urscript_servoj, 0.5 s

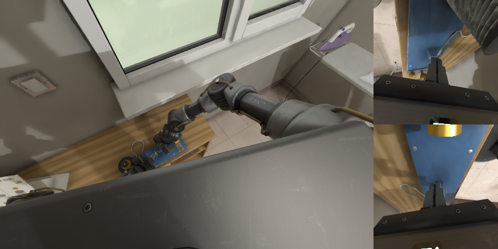R joints 60 -2 -123 77 -28 -15 41, 367 86 59, -3 42 -91, -86 -48 -19, 2. L joints 21 36 -102 107 41 -48 -5, 336 126 77, 59 -30 -75, 79 41 46, 1. Torso joints 914. Base. Camera 111 -15 848, 43 -11 -90, -24 -97 0
servoj([1.0508, -0.0301, -2.1543, 1.3466, -0.4828, -0.2534, 0.7130]) # right
rq_move(249) # right
servoj([0.3608, 0.6250, -1.7795, 1.8736, 0.7216, -0.8430, -0.0936]) # left
rq_move(252) # left
set_torso([0.914])
set_base([0.000, 0.000, 0.0000])

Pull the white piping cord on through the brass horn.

rq_move(255) # right
servoj([0.3611, 0.6255, -1.7793, 1.8730, 0.7203, -0.8423, -0.0922]) # left
rq_move(201) # left
set_base([0.000, 0.000, 0.0002])
